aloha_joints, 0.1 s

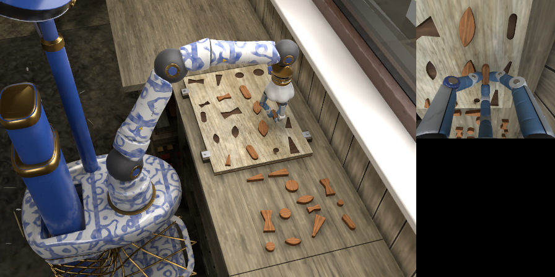R joints -33 31 -43 72 21 86 24, 560 52 863, -1 0 -100, 85 -53 -1, 14, tips 0 -15 147, 12 7 147, -15 8 147. Torso joints 274. Base. Camera 90 -921 1943, 16 64 -75, 97 -25 0
[-0.569, 0.542, -0.753, 1.248, 0.360, 1.495, 0.420, 0.10, 0.000, -0.015, 0.147, 0.012, 0.007, 0.147, -0.015, 0.008, 0.147, 0.274, 0.000, 0.000, 0.000]

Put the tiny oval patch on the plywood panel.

[-0.557, 0.637, -0.711, 1.092, 0.405, 1.541, 0.481, 0.00, 0.000, -0.008, 0.143, 0.003, -0.002, 0.141, -0.012, 0.007, 0.145, 0.274, 0.000, 0.000, 0.000]
